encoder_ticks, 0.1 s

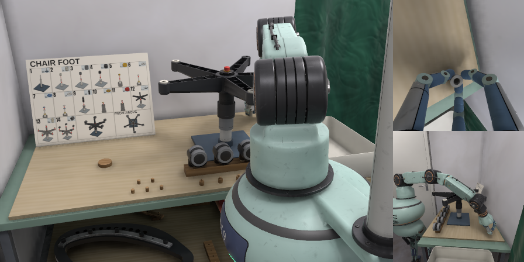R joints 111 81 40 31 41 6, -249 -754 48, 11 -44 -89, -73 -64 23, 15, tips 0 -17 146, 12 7 145, -14 8 146. Torso joints 310. Base. Camera 294 576 581, -21 -89 -40, -97 24 -2
3317,2973,2506,2399,2518,2111,15,0,-17,146,12,7,145,-14,8,146,310,0,0,2048

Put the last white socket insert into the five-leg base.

3344,2920,2596,2462,2499,2022,0,0,-13,145,11,6,144,-10,4,144,310,0,0,2048
